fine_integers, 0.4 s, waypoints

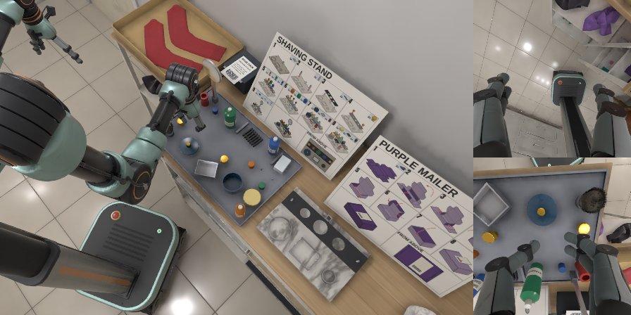R 434 -263 95, -1 1 -100, 45 89 0, 38, tips 0 -28 145, 12 27 146, -12 27 146. L 491 231 189, 0 0 -100, 0 -100 0, 126, tips 0 75 145, 12 -74 147, -12 -74 147. Base. Camera -39 -587 1032, 39 14 -91, 33 -95 0
43449,-26286,9499,-7287,-30441,-99,3768,0,-2784,14521,1151,2661,14637,-1152,2725,14647,49125,23149,18850,-31414,1,36,12610,0,7512,14545,1151,-7408,14654,-1151,-7408,14653,0,0,0

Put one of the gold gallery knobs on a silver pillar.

46266,-20320,7081,-3503,-31237,-91,3805,0,-2865,14524,1152,2690,14644,-1152,2733,14641,49123,23159,18853,-31418,1,17,12610,0,7516,14544,1151,-7410,14652,-1152,-7410,14652,-5,-38,1
